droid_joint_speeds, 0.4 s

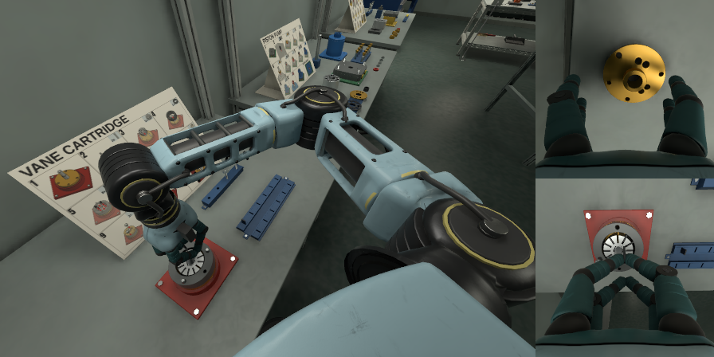R joints 87 22 -86 114 -91 94 -22, 354 -10 150, -1 -1 -100, 41 -91 1, 0, tips 18 -7 131, 19 7 131, -19 7 131, -19 -4 131. L joints 89 108 -106 107 -95 73 -46, 305 535 47, 0 0 -100, 70 -72 0, 112, tips 18 66 131, 19 -66 132, -19 -66 132, -19 66 131. Torso joints 675. Base. Camera 116 -42 571, 53 -38 -76, -58 -81 0

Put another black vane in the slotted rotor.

[-0.10, -0.05, -0.12, -0.05, -0.15, -0.11, 0.00, 1.00, 0.000, 0.000, 0.000, 0.000, 0.000, 0.000, 0.000, 0.000, 0.000, 0.000, 0.000, 0.000, 0.00, 0.00, 0.00, 0.00, 0.00, 0.00, 0.00, 0.00, 0.000, 0.000, 0.000, 0.000, 0.000, 0.000, 0.000, 0.000, 0.000, 0.000, 0.000, 0.000, 0.000, 0.000, 0.000, 0.000]
